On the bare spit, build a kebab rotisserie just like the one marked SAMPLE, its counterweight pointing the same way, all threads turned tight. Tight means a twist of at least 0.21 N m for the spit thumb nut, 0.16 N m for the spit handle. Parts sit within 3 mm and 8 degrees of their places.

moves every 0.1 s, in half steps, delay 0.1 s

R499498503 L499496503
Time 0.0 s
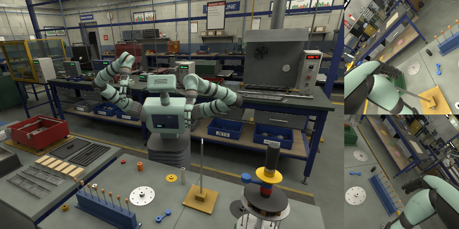C523 R436578499500600500485500401080t513490603i518589604m503590605e383572551 L515604469500600500515500599081t513510603i518411604m503410605e583593510

L496490505498502501500
L481470519494506509500
L456434543487514520500
L434392579479526534500
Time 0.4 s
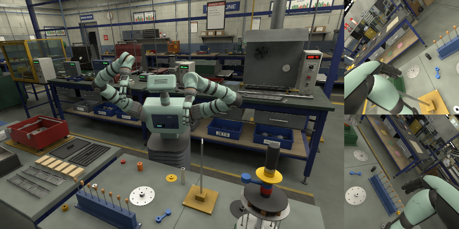C523 R436578499500600500485500401080t513490603i518589604m503590605e383572551 L512599471495600497519504598081t513510603i518411604m503410605e583592510

L419356623472540546500e478474502
L420332674466552556500e475468506
L437324725465564562500e476462515
L472334774463576563500e475458520
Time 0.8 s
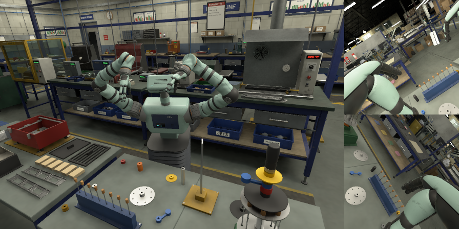C523 R436578499500600500485500401080t513490603i518589604m503590605e383572551 L494566501457589483542536583081t513510603i518411604m503410605e578585512

L516360810462586561500e476460522
L564398827464594555500e478460525
L611446820465598545500e478464525
L646492789467596537500e479470523
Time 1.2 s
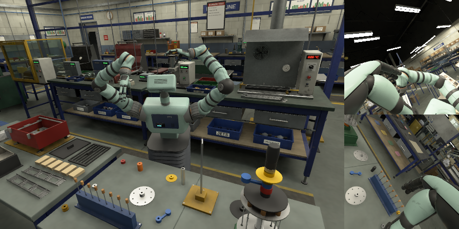C523 R436578499500600500485500401080t513490603i518589604m503590605e383572551 L499539569419559503557576533081t513510603i518411604m503410605e573575519

L662528739470588528500e479476520
L659548684474578519500e480478517
L639554633477564512500e481482512
R499496503 L602546585483548506500
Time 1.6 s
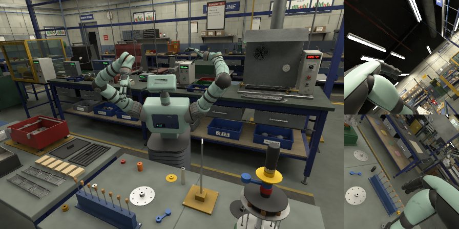C523 R436578499500600500485500401080t513490603i518589604m503590605e383572551 L533546618422548540545587482081t513510603i518411604m503410605e570568525

L559528546489528502500
L523510519496512500500
hold
hold
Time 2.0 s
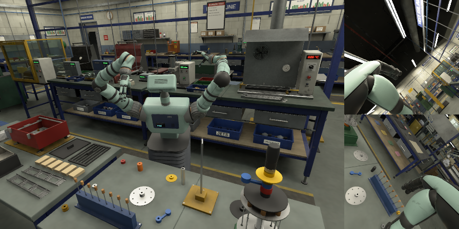C523 R436578499500600500485500401080t513490603i518589604m503590605e383572551 L545551627429550550539587469081t513510603i518411604m503410605e569566527

hold
hold
L499498506
L499496506
hold
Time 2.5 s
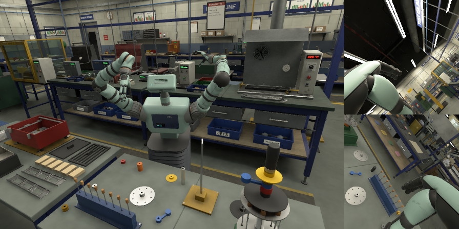C523 R436578499500600500485500401080t513490603i518589604m503590605e383572551 L544551627429550550539587469081t513510603i518411604m503410605e569566527

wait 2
L500498504
Ri501500500
Rm501500500
Ri502500500m502500500
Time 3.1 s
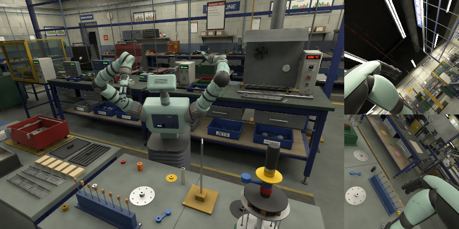C523 R436578499500600500485500401080t513490603i519589604m504590605e383572551 L544551627429550550539587469081t513510603i518411604m503410605e569566527

hold
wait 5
R504500502501500497500
R510504501500498493500
R516508499503496489500e497506495
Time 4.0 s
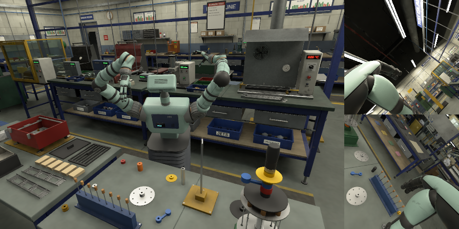C523 R437578499502600500485501401080t513490603i520589604m505590605e383572550 L544551627429550550539587469081t513510603i518411604m503410605e569566527

R523512500506496482500e496504498
R534516502506498475500e494508494 L499498503
R544518506509498469500e492512491
R553518510512496459500e491516489
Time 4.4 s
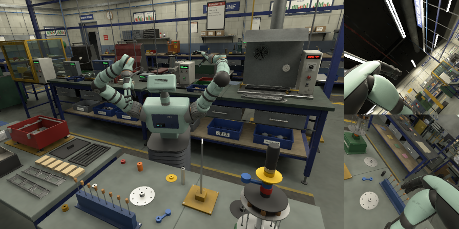C523 R444582499516599505488507401080t513490603i520589604m505590605e382573550 L544551627429550550539587469081t513510603i518411604m503410605e569566527

R562518513519498451500e488518489
R571512520525502442500e488518489
R575504526533504435500e485520488
R578492534545508428500e484524489
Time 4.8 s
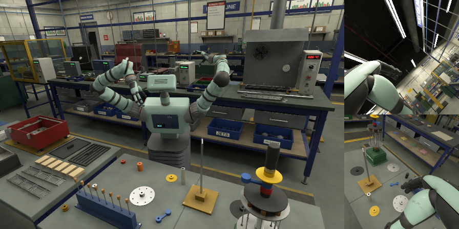C523 R460585502552583520494526404080t513490603i520589604m505590605e380577548 L544551627429550550539587469081t513510603i518411604m503410605e569566527

R577476537557514420500e484524489
R570460534571520416500e483528487
R559444527585524412500e481528488
R543432513599528413500e479530489
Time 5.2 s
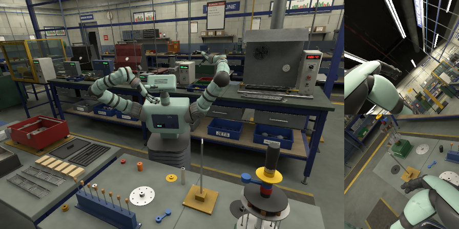C523 R478577510590526536511566426080t513490603i520589604m505590605e377581545 L544551627429550550539587469081t513510603i518411604m503410605e569566527

R525426494613530413500e480530491
R505428471625532413500e480534491
R488432451638530415500e482532490
R475444440646526417500e486528490
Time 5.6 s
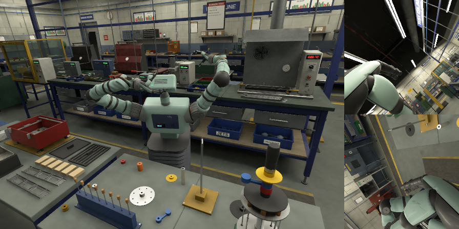C523 R482559505584446498553584492080t513490603i520589604m505590605e373587544 L544551627429550550539587469081t513510603i518411604m503410605e569566527

R466464434649522417500
R460496431650518419500
R458528432651516421500
R458556439649516425500
